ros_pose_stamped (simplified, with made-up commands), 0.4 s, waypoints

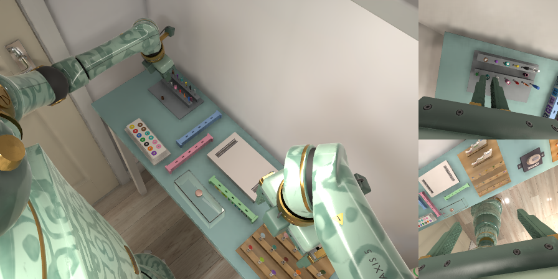R 398 -107 367, 0 0 -100, 0 -100 0, 110. L 451 533 68, 21 5 -98, 24 -97 1, 11. Base. Camera 211 -182 932, 25 43 -87, 88 -48 1
right_pose: {position: {x: 0.3977, y: -0.1066, z: 0.3675}, orientation: {x: 1.000, y: 0.000, z: -0.002, w: 0.000}}
right_gripper: {position: 0.1100}
left_pose: {position: {x: 0.4511, y: 0.5331, z: 0.0675}, orientation: {x: -0.987, y: -0.119, z: -0.108, w: 0.010}}
left_gripper: {position: 0.0113}
base: {forward: 0.0000, left: 0.0000, turn_left: 0.000}

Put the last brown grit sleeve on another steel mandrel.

right_pose: {position: {x: 0.3976, y: -0.1067, z: 0.3675}, orientation: {x: 1.000, y: 0.000, z: -0.002, w: 0.000}}
left_pose: {position: {x: 0.4148, y: 0.4981, z: 0.0723}, orientation: {x: -0.987, y: -0.119, z: -0.107, w: 0.010}}
